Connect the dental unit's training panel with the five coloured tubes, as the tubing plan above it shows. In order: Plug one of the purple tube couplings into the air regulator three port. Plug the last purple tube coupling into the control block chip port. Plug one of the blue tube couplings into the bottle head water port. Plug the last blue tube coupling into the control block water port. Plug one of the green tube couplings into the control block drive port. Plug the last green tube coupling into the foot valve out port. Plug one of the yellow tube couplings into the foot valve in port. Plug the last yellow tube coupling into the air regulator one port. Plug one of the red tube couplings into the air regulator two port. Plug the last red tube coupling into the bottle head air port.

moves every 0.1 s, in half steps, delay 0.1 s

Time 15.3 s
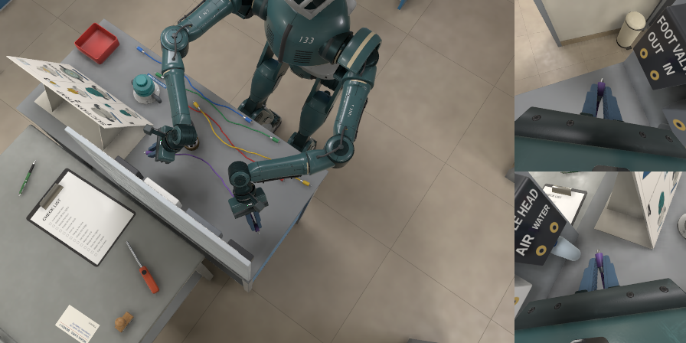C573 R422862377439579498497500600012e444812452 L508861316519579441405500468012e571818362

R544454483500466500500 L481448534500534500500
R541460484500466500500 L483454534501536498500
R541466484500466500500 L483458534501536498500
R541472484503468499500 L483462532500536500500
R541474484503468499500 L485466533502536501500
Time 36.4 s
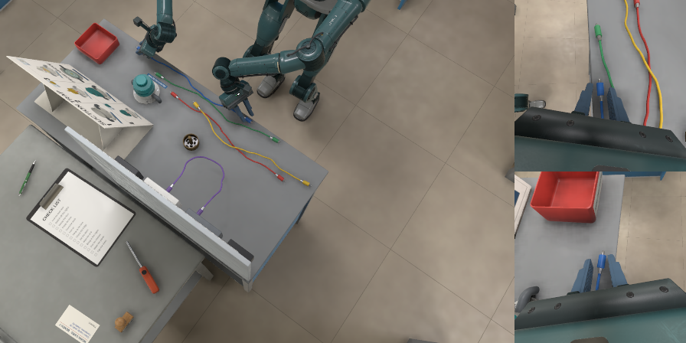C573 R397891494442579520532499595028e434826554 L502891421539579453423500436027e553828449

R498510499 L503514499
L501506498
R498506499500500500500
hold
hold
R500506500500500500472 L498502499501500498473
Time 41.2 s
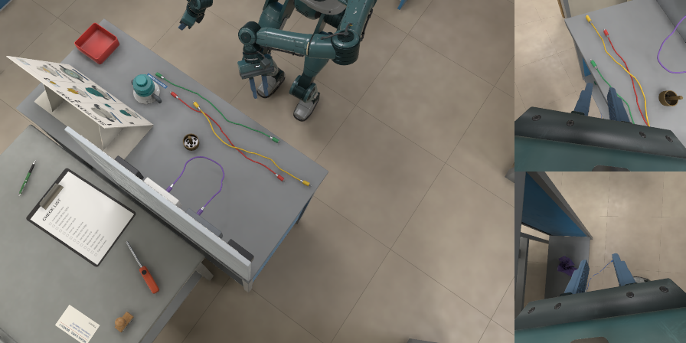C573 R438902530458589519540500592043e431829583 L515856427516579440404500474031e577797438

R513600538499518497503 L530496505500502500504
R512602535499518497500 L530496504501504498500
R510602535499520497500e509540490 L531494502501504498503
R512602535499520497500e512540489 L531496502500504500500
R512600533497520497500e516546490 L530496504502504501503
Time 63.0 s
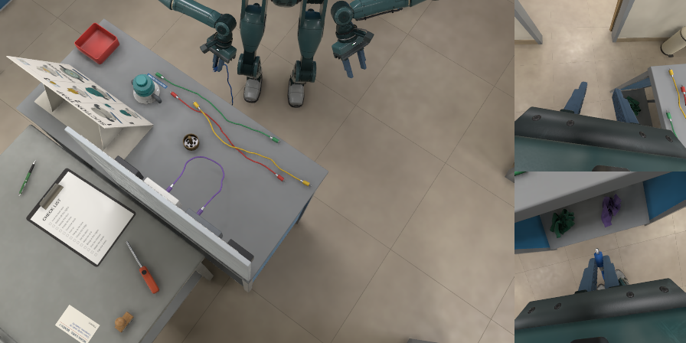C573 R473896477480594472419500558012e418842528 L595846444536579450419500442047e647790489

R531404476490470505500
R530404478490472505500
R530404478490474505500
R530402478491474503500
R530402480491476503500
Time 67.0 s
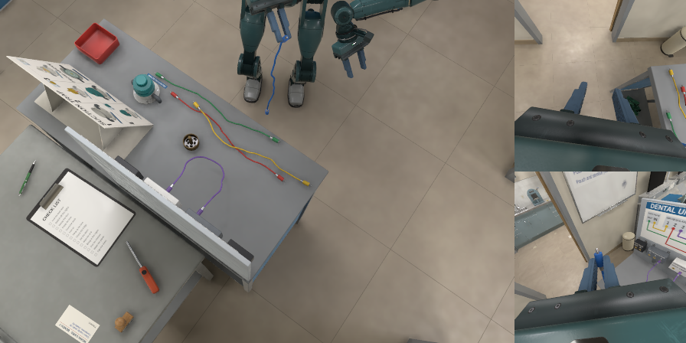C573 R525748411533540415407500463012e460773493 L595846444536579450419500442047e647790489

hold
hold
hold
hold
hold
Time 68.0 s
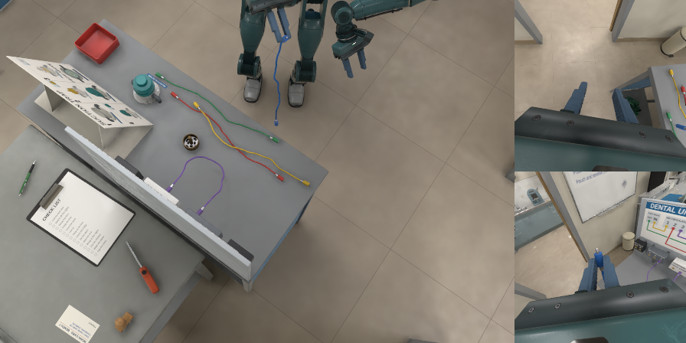C573 R525748411533540415407500463012e460773493 L595846444536579450419500442047e647790489

hold
hold
hold
hold
hold
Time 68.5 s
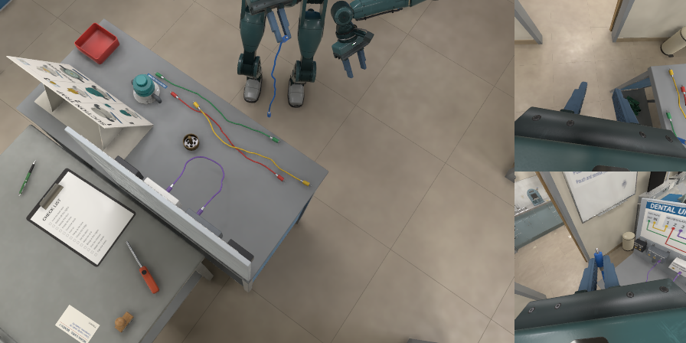C573 R525748411533540415407500463012e460773493 L595846444536579450419500442047e647790489

hold
hold
hold
hold
hold
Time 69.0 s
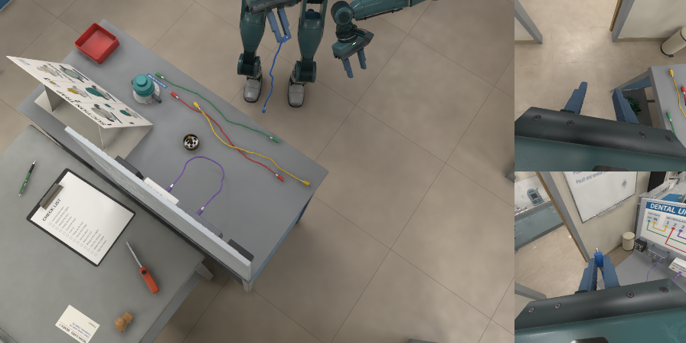C573 R525748411533540415407500463012e460773493 L595846444536579450419500442047e647790489

hold
B501502499
B503505497
B505508494
B507511492
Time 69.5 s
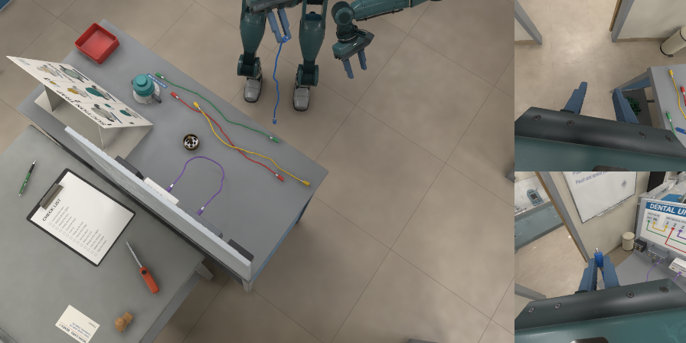C573 R525747410533540414407500464012e461773492 L596846442535579450418500442047e648790487

B510514491
B512517489
B513519487
B514522486
R500500500 B516524484
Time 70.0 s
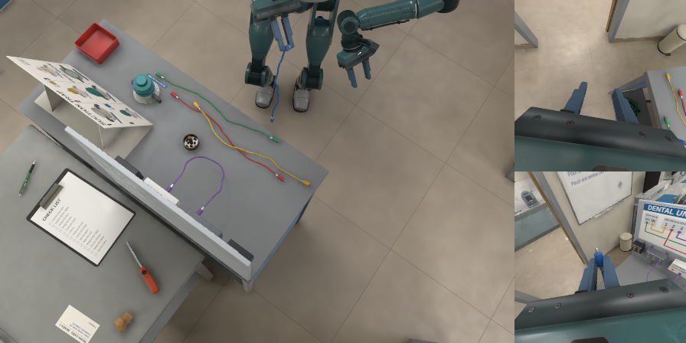C573 R527748403529540413405500468012e467773488 L599846432533579448416500446047e653790475

B518526482
B520528481
B521531480
B522533478
B523534477
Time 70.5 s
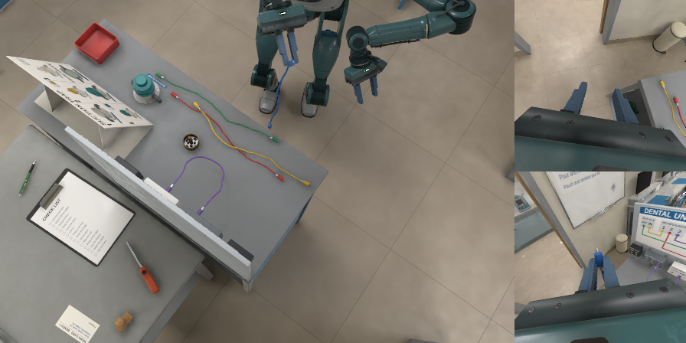C573 R529748392522540411403500475012e476773481 L603846415529579446412500452047e660790454

B525535476
B525536475
B526537475
B526538475
B527539474
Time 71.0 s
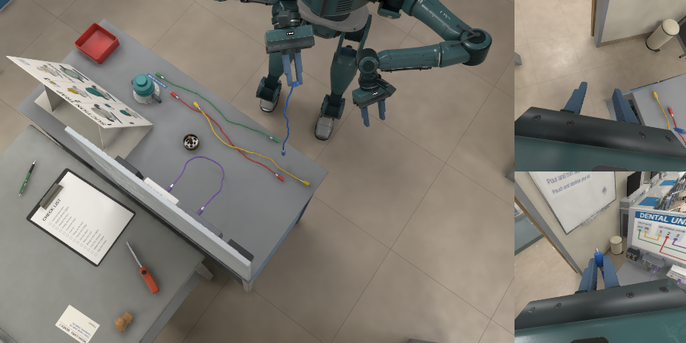C573 R531748377514540409401500485012e486773471 L607846394524579443408500461047e667790427

B527539473
B527539473
B527539474
B527539474
B526538475
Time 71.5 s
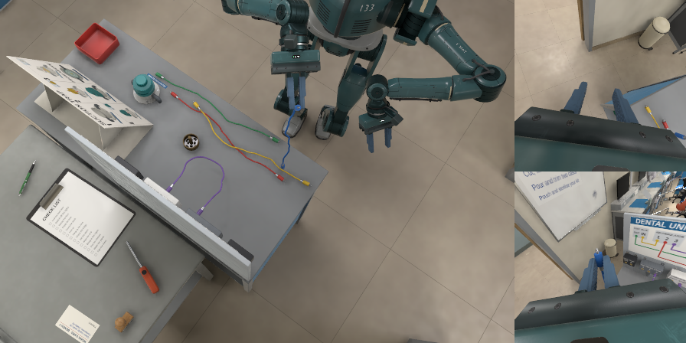C573 R531748361505540409400500495012e496773459 L608846370518579441405500470047e672790397

B526537475
B525536476
B524535477
B523533478
B522531478
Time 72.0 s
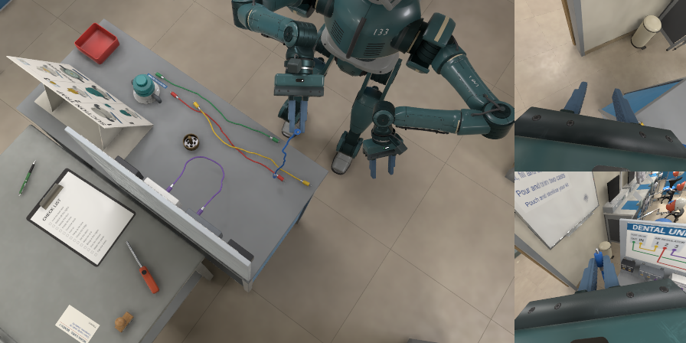C573 R531748347497540408400500504012e504773448 L608846349513579440402500479047e674790370

B520530480
B518528481
B517526483
B516523484
B514521486
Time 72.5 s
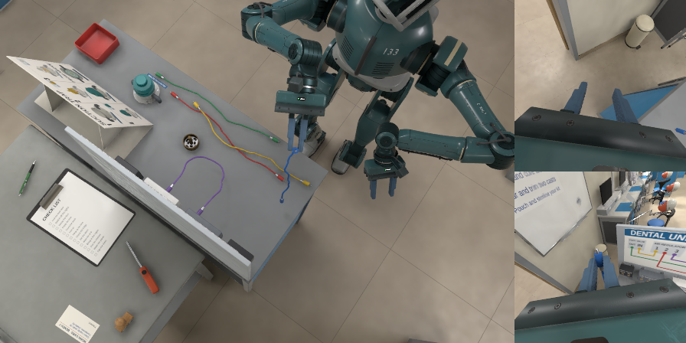C573 R529748336490540409401500511012e509773439 L606846333509579439401500486047e673790349

B512518488
B511515490
B509512492
B506510494
B504507495
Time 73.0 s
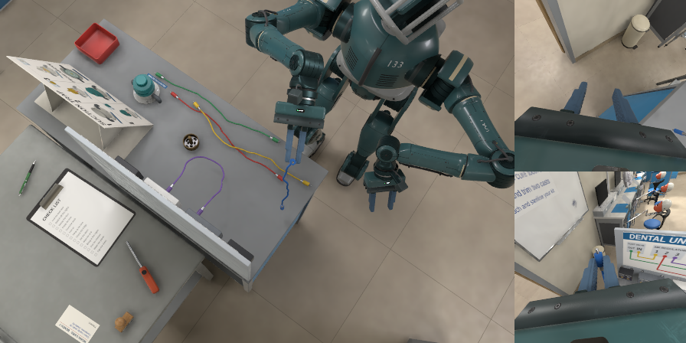C573 R528748330487540409401500514012e512773434 L605847324506579439401500489047e673790338

hold
hold
hold
hold
hold
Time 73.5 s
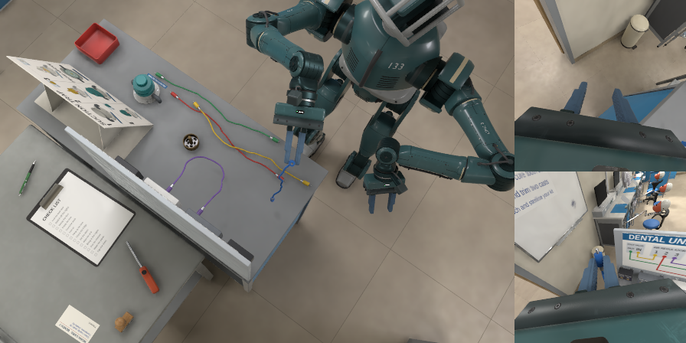C573 R527748330487540409401500515012e512773433 L605846324506579439401500490047e672790337

hold
hold
hold
hold
hold
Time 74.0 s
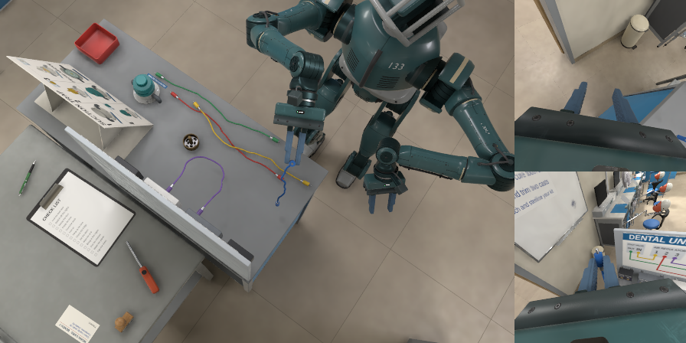C573 R527748330487540409401500515012e512773433 L605846324506579439401500490047e672790337

hold
hold
hold
hold
hold
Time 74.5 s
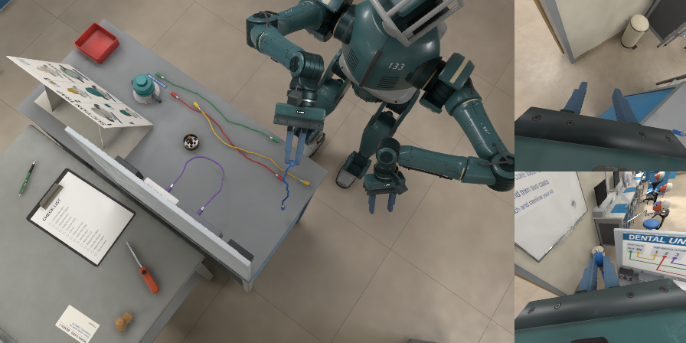C573 R527748330487540409401500515012e512773433 L605846324506579439401500490047e672790337

hold
hold
hold
hold
hold
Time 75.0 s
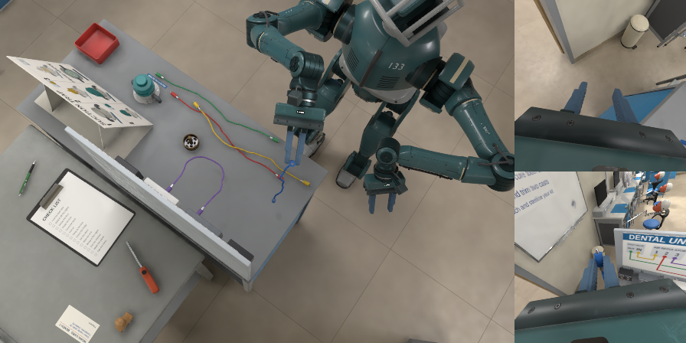C573 R527748330487540409401500515012e512773433 L605846324506579439401500490047e672790337

hold
hold
hold
hold
hold
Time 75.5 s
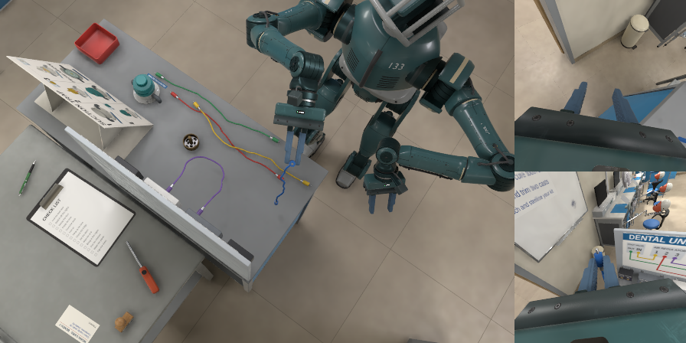C573 R527748330487540409401500515012e512773433 L605846324506579439401500490047e672790337

hold
hold
hold
R500504500
R495522503502504501500
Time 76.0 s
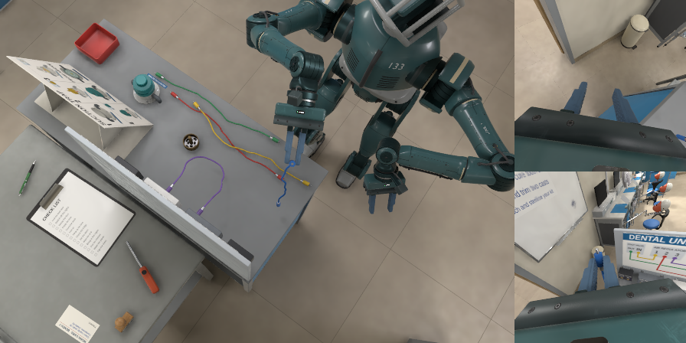C573 R528748330487540409401500514012e512773433 L605846324506579439401500490047e672790337

R489544509504508499500
R476562522507514498500
R465568535509518497500
R456560551512522495500
R450548564514524496500
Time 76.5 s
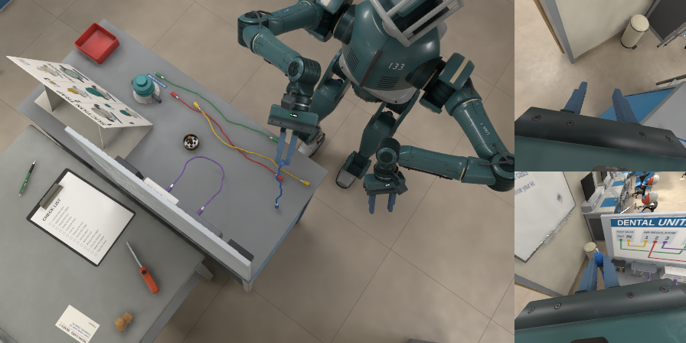C573 R520763338475546415404500528012e504779439 L605846324506579439401500490047e672790337

R445540571514524496500
R445534571515524494500
R443530572515524494500
R445530572513524494500
R445532572513524494500
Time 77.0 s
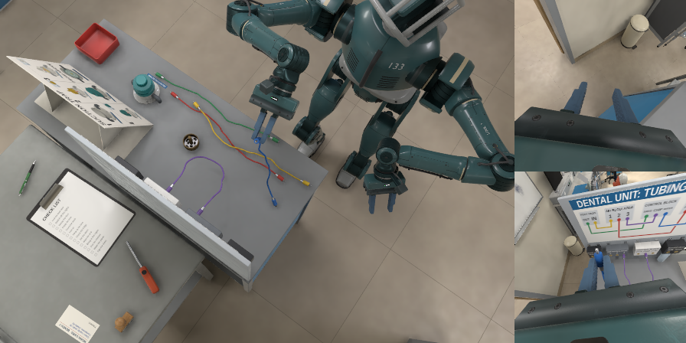C573 R506772357460557428413500549012e497781451 L605846324506579439401500490047e672790337

R445538571513524494500
R447544567513526492500
R449548566511526491500
R452552562511526491500
R453558560512526489500
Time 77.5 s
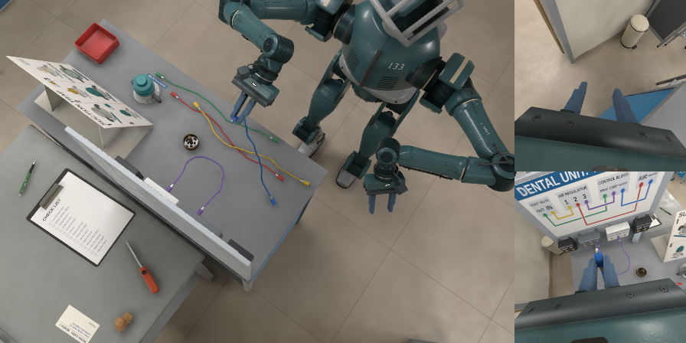C573 R492785375450568446427500568012e491786463 L605846324506579439401500490047e672790337

R454562557512526489500
R455564555510526489500e488522538
R458568552510526489500e490520539
R461570548508526488500
R462572545508526488500
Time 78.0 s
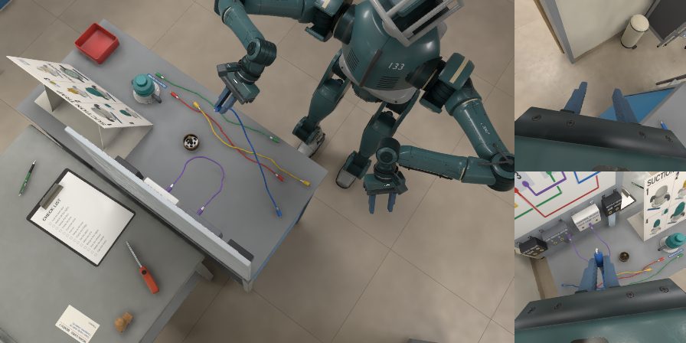C573 R480803390447577465445501584012e488792473 L605846324506579439401500490047e672790337

R462574545508526488500
R465574543508526488500
R463574543506524487500
R464576541506524489500
R462576540504524489500
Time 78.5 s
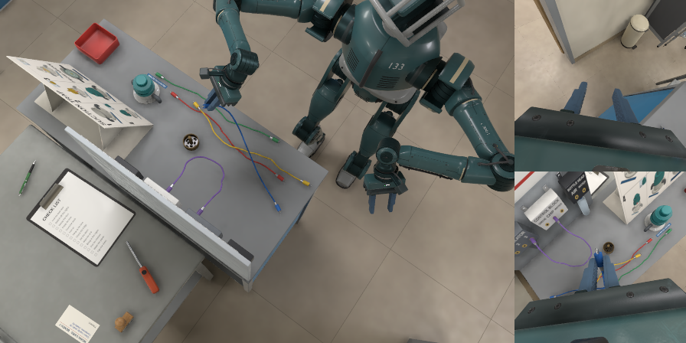C573 R470823402450585482467500594012e486801481 L605846324506579439401500490047e672790337

R462574538504524487500
R462572538504522487500
R462574538504522489500
R462574538501522490500
R461574536501522490500
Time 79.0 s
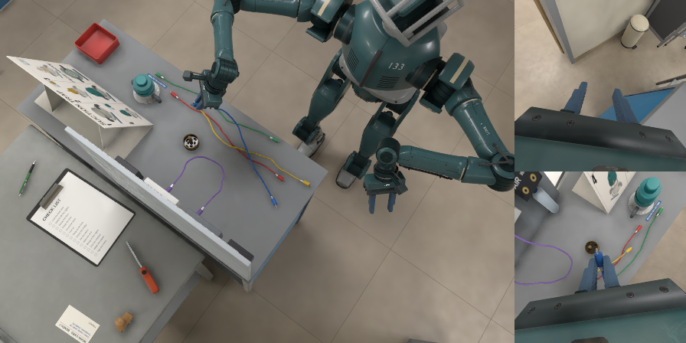C573 R460843412458591495488500599012e486808488 L605846324506579439401500490047e672790337

R459574535502520488500
R460574533500520487500
R460572533499520489500e502512513
R460572533499518491500e501510509
R460570531499518491500
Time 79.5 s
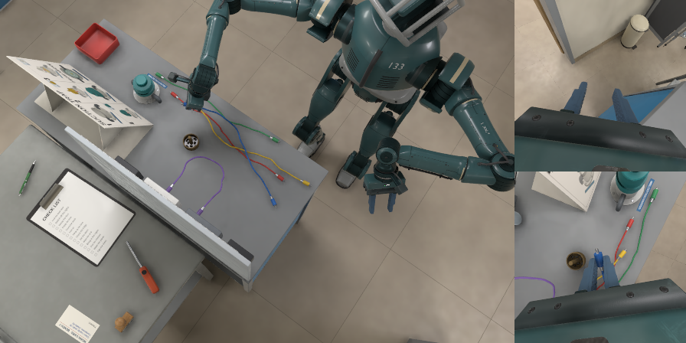C573 R449863421468595502506500600012e487812492 L605846324506579439401500490047e672790337

R465564529499516491500
R469554524499514491500
R475542517500512494500
R483532513499508496500
R488522511499506497500
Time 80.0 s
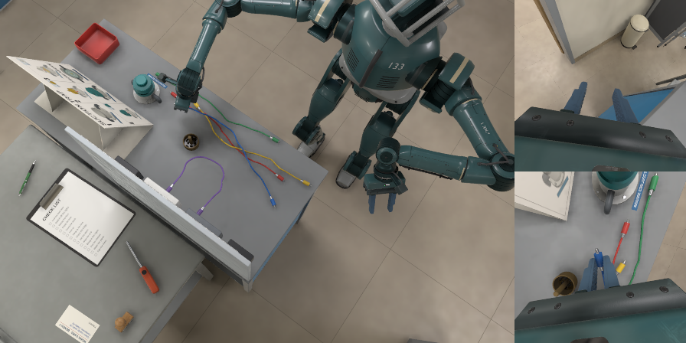C573 R441877427476597505519500598012e487816491 L605846324506579439401500490047e672790337

R491516508
R494508504500502500500
hold
hold
hold
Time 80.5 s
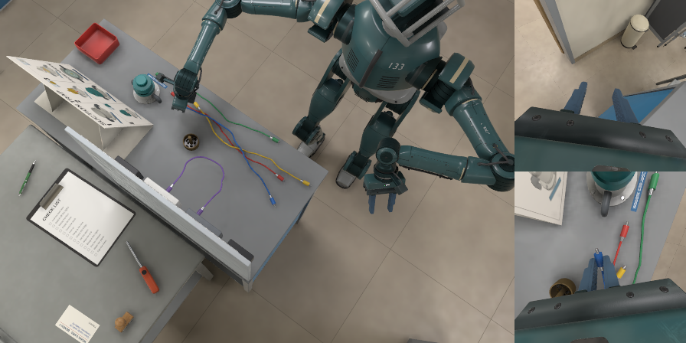C573 R440879428476597505521500598012e487817491 L605846324506579439401500490047e672790337

hold
R496514494499500491500
R490530491497500482500
R487538489496500480500
R489538490495500482500
R494532494496500486500
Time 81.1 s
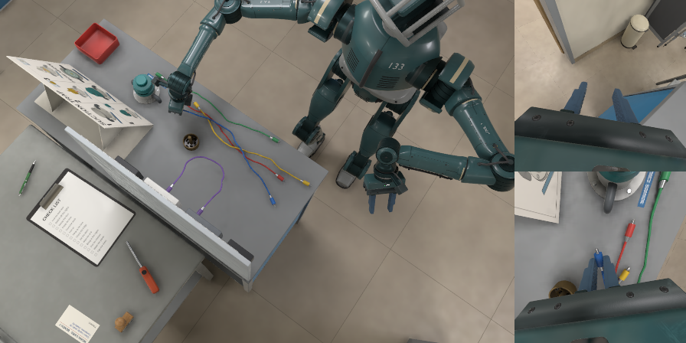C573 R438885426488599502521500598012e487820484 L605846324506579439401500490047e672790337

R496526499498500493500
R498518499
R500514500
R500510500
R500508500
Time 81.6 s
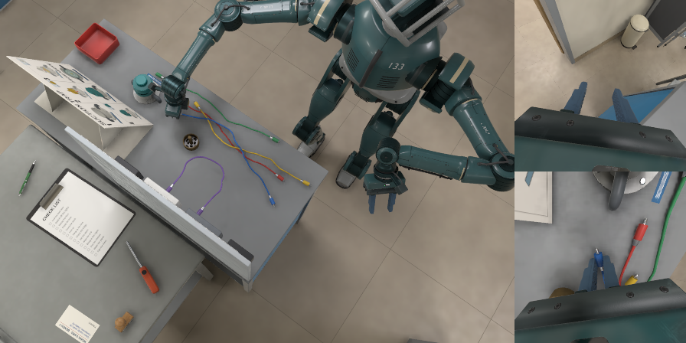C573 R437891426493600501521500598012e487822482 L605846324506579439401500490047e672790337

hold
hold
R498500499
hold
R500500500
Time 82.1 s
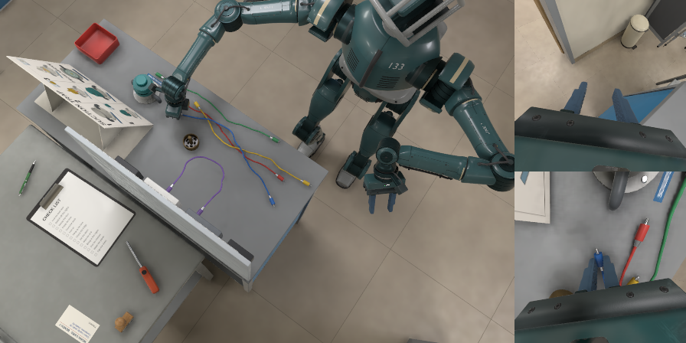C573 R437892425493600501521500598012e487822482 L605846324506579439401500490047e672790337

hold
hold
hold
R500500500500500500519 L474500508500502500500
L448500517500504500500
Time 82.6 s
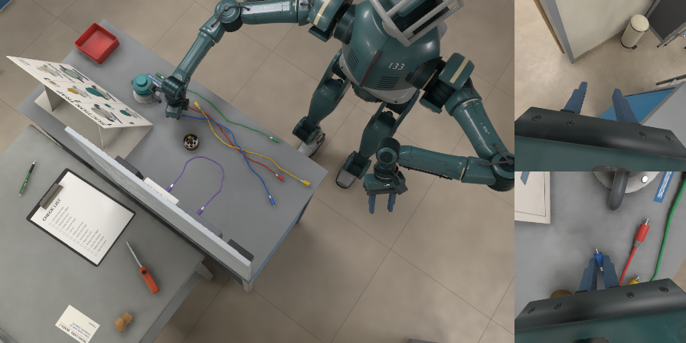C573 R437892425493600501521500598012e487822482 L604846324506579439401500490047e670790337

L423500523500508500500
L408500529500510500500
L403500532500510500500e400488503
R500498500500500500516 L402498531500508500500e400490510
R500480500 L402500531500508500500e405496513
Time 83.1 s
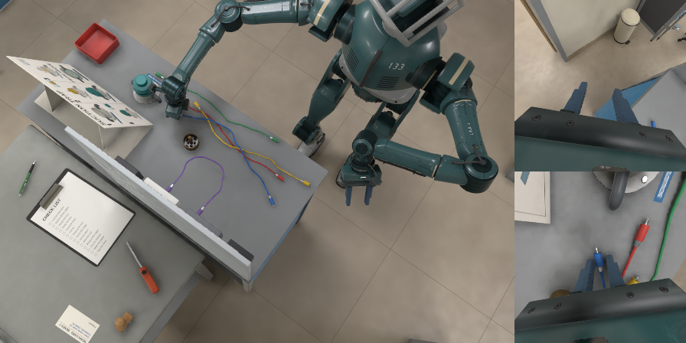C573 R437892425493600501521500598032e487822482 L582846331502579439400500497047e645787337

R500462500501500503503 L402502531499510502500e410500519
R507460498502500513500 L402504531499510502500
R511468497503500522500 L403506532500510500500
R513476498506500527500 L404514530500512500500
R514482496506500527504 L404520530499512502500
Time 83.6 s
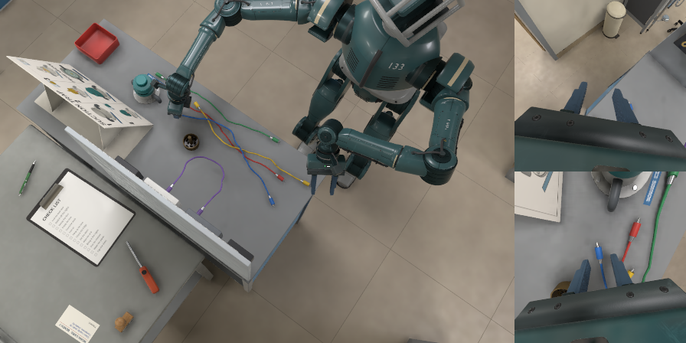C573 R438884425481598503521501598038e487818487 L555848340497579439400501505047e621789344

R512486495506500527500 L408532529499512502500
R511488497507500525500 L414544527499512502500
R513488498507500525500 L428564521499510502500
R514486496504500527503 L442578517500510500500
R514488496504500527500 L456586513500510500500
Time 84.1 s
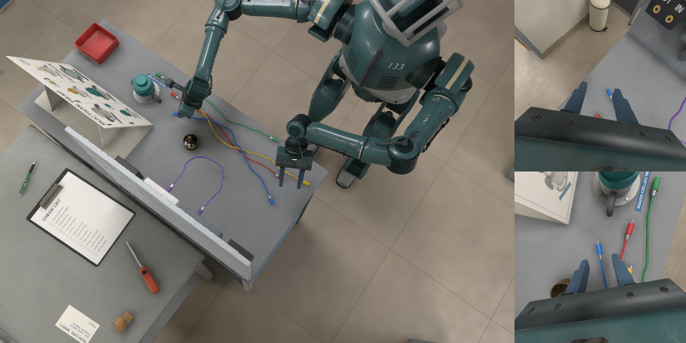C573 R442880424457590509521500598045e487818490 L533860347491579439401500515047e604800354

R513490498506500527500 L465584510499510502500
R511492497505500523500e499498491 L477566507
R509492497503500516500e498492493 L484544503498504499500
R505494497501500509500e499498496 L493522502
L497508501500502500500
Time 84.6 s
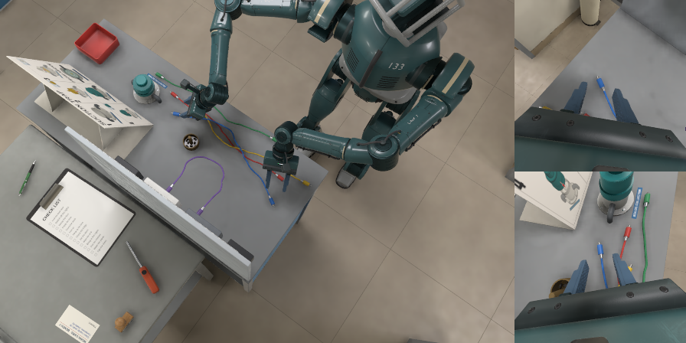C573 R445877424440579512521501598045e487817489 L525877350488579440402501521047e598810358

hold
hold
R486516504500502500490 L497514489499496502493
R471532505500504500480 L493530477499490502487
R465544505502506501500 L490542472500488500500
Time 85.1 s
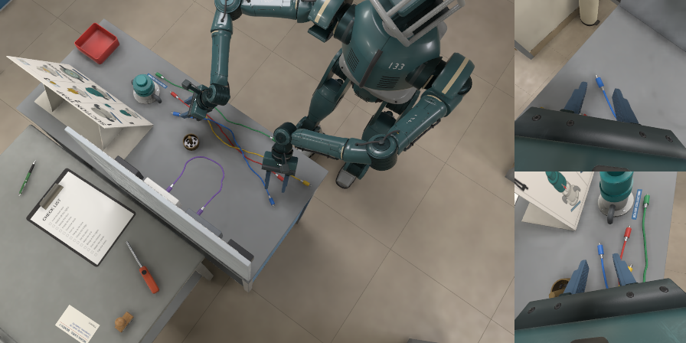C573 R443879424440579513522501597038e487819488 L525880348488579439402500519040e598812359

R465546505500506500488 L492544474500490500500
R475540505500504500500 L494538481500494500500
R484532505 L495532488
R491526501 L498524493
R496522501 L499520496
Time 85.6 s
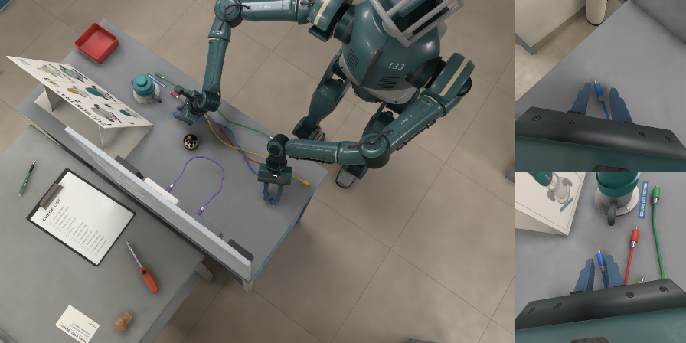C573 R436890425440579516526500597022e487822484 L523890343492579439401500512034e595819363

R497516501 L499514496
R497512501 L501512498
hold
hold
hold
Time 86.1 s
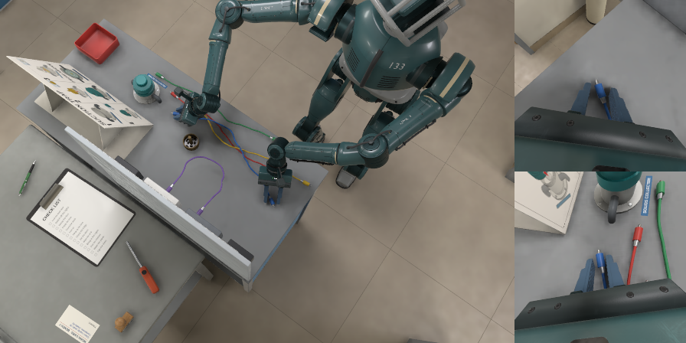C573 R436892425440578516526501597022e487823484 L523893342492579439401500513034e595821363

R497510501501500498478 L498502499500500500466
hold
hold
hold
hold
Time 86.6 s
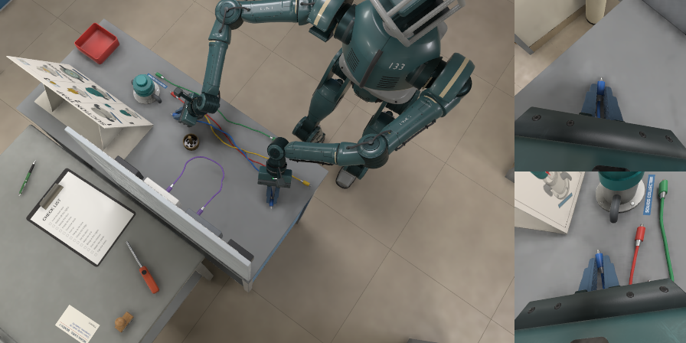C573 R435892424440579515525501597012e487823484 L523893342492579439401500513013e595821363

hold
hold
hold
R504484501503498499500 L495484503
R509456497503494499500 L492466506
R515420486500488500500 L489448509500504500500
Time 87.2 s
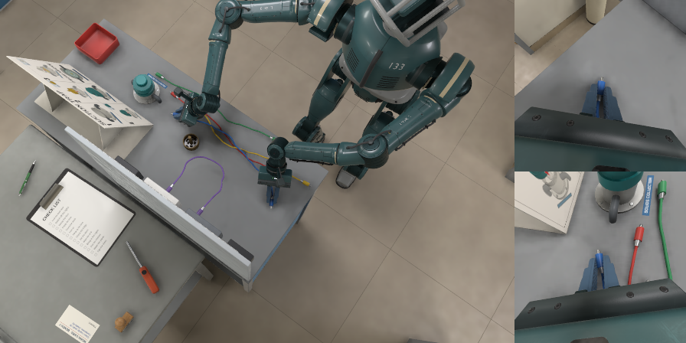C573 R436890425440579515524500597012e487822485 L522891342492579439401500513013e595819363

R522404478500486500500 L488440511
R529402468500482500500e497464510 L487436513500504500500
R538412455501478498500e497466497 L487436513500504500500e496456499
R548426444503474499500 L489436507500506500500
R558438433502472501500 L493436502500508500500
